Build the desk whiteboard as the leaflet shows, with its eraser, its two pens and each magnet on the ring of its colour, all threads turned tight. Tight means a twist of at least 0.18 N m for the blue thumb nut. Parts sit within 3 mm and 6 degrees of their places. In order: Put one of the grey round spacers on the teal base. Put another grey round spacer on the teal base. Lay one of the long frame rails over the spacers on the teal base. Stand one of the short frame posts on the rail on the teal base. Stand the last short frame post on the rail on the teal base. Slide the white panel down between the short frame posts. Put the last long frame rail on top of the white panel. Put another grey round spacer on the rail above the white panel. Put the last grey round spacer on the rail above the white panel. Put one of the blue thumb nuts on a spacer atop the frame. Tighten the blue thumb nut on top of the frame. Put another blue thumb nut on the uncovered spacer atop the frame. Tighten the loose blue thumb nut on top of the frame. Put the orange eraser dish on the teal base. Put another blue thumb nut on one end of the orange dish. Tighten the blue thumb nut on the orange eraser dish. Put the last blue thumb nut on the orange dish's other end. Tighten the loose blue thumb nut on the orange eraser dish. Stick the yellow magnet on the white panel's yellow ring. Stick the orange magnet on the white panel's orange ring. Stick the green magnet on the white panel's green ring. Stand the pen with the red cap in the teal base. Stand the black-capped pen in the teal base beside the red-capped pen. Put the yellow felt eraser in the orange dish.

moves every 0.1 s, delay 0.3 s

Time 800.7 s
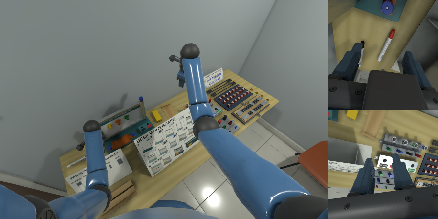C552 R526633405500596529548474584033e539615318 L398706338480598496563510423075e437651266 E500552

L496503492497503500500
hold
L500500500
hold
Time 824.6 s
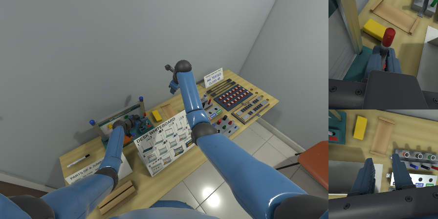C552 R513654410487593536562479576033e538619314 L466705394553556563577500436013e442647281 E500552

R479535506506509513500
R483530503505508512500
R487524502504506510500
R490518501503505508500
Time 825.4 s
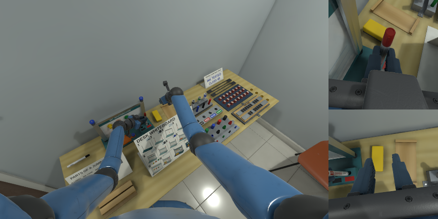C552 R497681415468579552582495557033e536626308 L466705394553556563577500436013e442647281 E500552

R500500500
hold
hold
R499500501
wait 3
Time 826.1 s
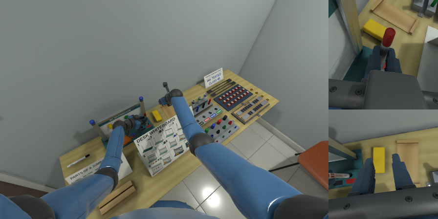C552 R496683415467578553582496557033e536627307 L466705394553556563577500436013e442647281 E500552

L500499500
L500497500
R500500500 L503497503
L505499505
L504500504
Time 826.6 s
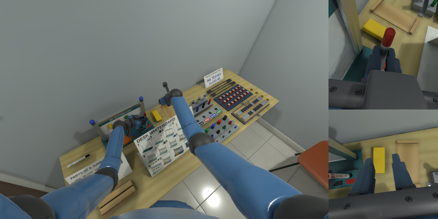C552 R496683415467578553582496557033e536626308 L466705393553557563577500436013e442647280 E500552

L502502501
hold
hold
hold
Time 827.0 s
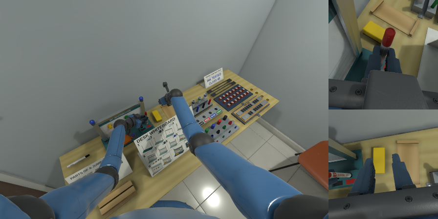C552 R496683415467578553582496557033e536626307 L467704395553557563577500436013e442646282 E500552

L500501500
L500503500
L500505499
L500508499
L500500500
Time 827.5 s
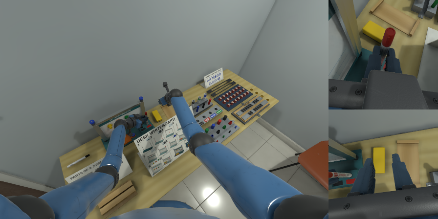C552 R496683415467578553582496557033e536626307 L468705395553557563577500436013e442646282 E500552

hold
hold
hold
hold
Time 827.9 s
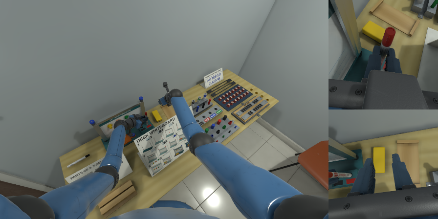C552 R496683415467578553582496557033e536626308 L468705395553556564577501436013e442646283 E500552

hold
hold
hold
hold
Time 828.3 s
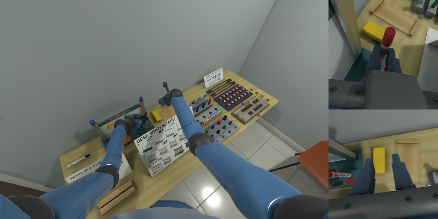C552 R496683415467578553582496557033e536626308 L468705395553557563577500436013e442646282 E500552

L501501500
L501502500
L500503500
hold
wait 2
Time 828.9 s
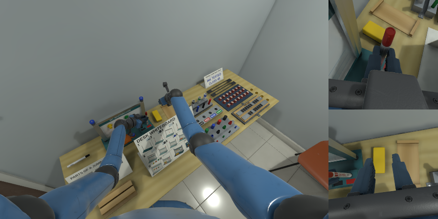C552 R496683415467578553582496557033e536626308 L468705395553557563577501436013e442646283 E500552

L500502500
L500500499
L500499500
L501498500
L501497500
hold
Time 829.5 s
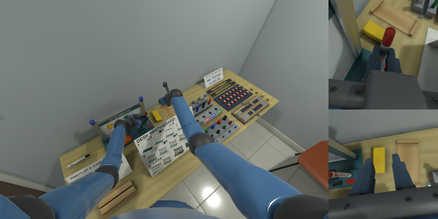C552 R496683415467578553582496557033e536626307 L468705395553556563577501436013e442646282 E500552

hold
hold
L500501500
L500502500
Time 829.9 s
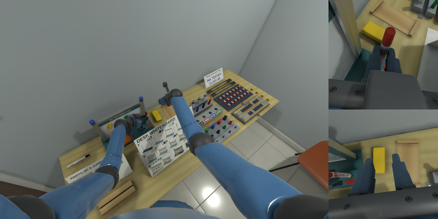C552 R496683415467578553582496557033e536626307 L468704395553557563577500436013e442646282 E500552

L500503500
L500503500
L500504500
L500504500
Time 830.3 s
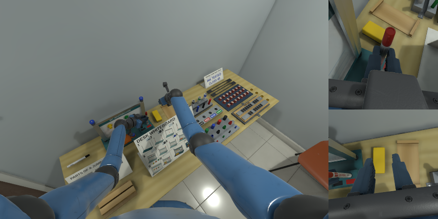C552 R496683415467578553582496557033e536626307 L468705395553557563577500436013e442646282 E500552

hold
hold
L500500499
hold
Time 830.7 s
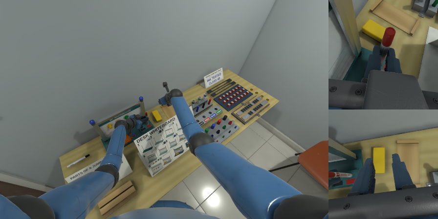C552 R496683415467578553582496557033e536626307 L468707395553557563577500436013e442646283 E500552

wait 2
L500500500
L500502500
L500504500
L500505500
L500505499
L500505499
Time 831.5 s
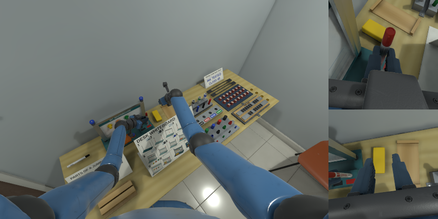C552 R496683415467578553582496557033e536626307 L468707395553557563577500436013e442645283 E500552

L500505500
L500505500
L500505499
L500505499
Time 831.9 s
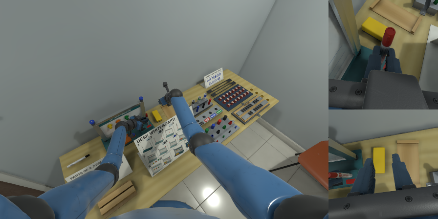C552 R496683415467578553582496557033e536626307 L468709395553557563577500436013e442645284 E500552

L500505500
L500505500
L500504500
hold
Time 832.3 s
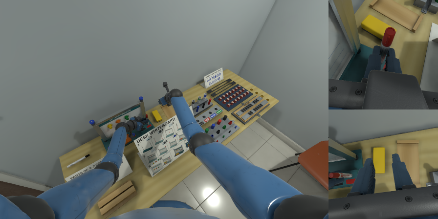C552 R496683415467578553582496557033e536626307 L468712395553557563577501436013e442644286 E500552

L499502499
hold
hold
L500502499499500500510
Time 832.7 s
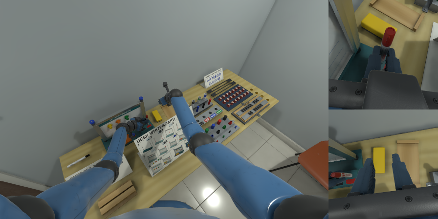C552 R496683415467578553582496557033e536626308 L468714395553556563577500436013e442644287 E500552

L500502499499500500509
hold
L500500500
hold
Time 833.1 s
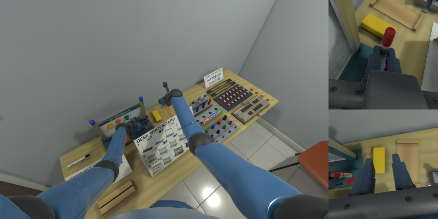C552 R496683415467578553582496557033e536626308 L468714395553556564577500436014e442644287 E500552

hold
hold
hold
hold
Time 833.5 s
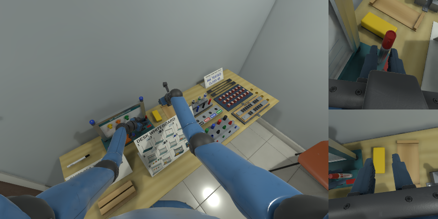C552 R496683415467578553582496557033e536626307 L468714395553557563577500436022e442644287 E500552

L493492491
L485483482501500500500
L482479477501501500500
L483478477501502501500
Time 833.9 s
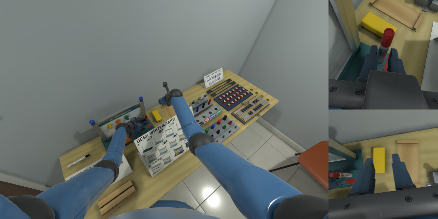C552 R496683415467578553582496557033e536626307 L468713395553557563577500436022e442644287 E500552

L485481480500503503500
L488484485499506505500
L489484490497509507500
L486484492496511509500
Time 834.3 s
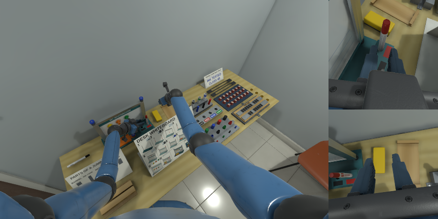C552 R496683415467578553582496557033e536626308 L460705385553557563575502434022e441649274 E500552

L483483490494510510500
L480483486493509510500
L482488483493506510500
L487496480494504509500
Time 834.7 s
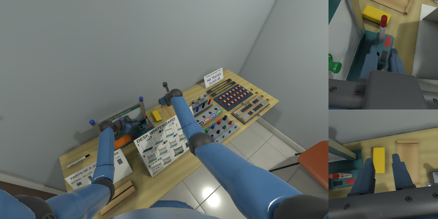C552 R496683415467578553582496557033e536626307 L455698381554564554567506426022e439650271 E500552

L492501481495502508500
L495503485497501507500
L498503491
hold
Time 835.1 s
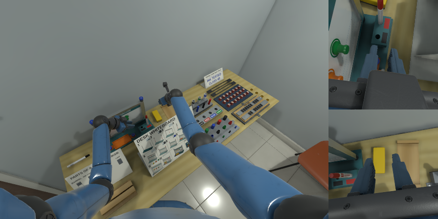C552 R496683415467578553582496557033e536626307 L447694373548577542558508419022e438650271 E500552

L500500500
hold
R500500500
R500505500e500505500 L500504500e500504501
R500512500e500513500 L500513500e500513501
R500520499e500520500 L500520500e500519501
